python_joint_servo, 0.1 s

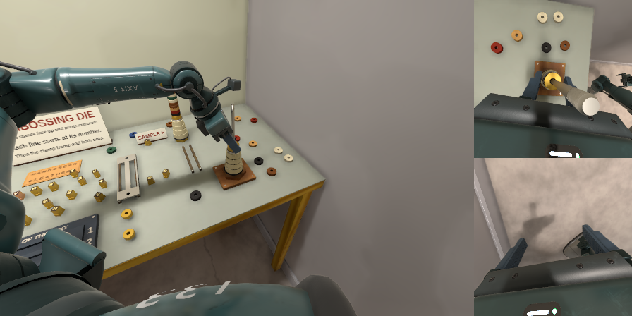R joints 2 19 -131 18 16 3 -122, -32 -372 320, -19 -5 -98, -81 58 13, 110. L joints 101 58 -101 108 -84 59 -4, 501 196 948, 30 -37 -88, -78 -62 0, 42. Torso joints 341. Base. Head 21 42. Camera 107 31 1276, 69 27 -67, 36 -93 0
right.servo_j([0.030, 0.338, -2.281, 0.308, 0.271, 0.058, -2.130])
right.gripper.move(0.110)
left.servo_j([1.762, 1.021, -1.761, 1.879, -1.458, 1.026, -0.062])
left.gripper.move(0.042)
torso.move(0.341)
base.move(0.000, 0.000, 0.000)
head.move(0.373, 0.733)

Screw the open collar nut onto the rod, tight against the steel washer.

right.servo_j([0.026, 0.331, -2.292, 0.292, 0.274, 0.067, -2.122])
left.servo_j([1.826, 0.994, -1.831, 1.990, -1.713, 1.044, 0.544])
head.move(0.372, 0.731)
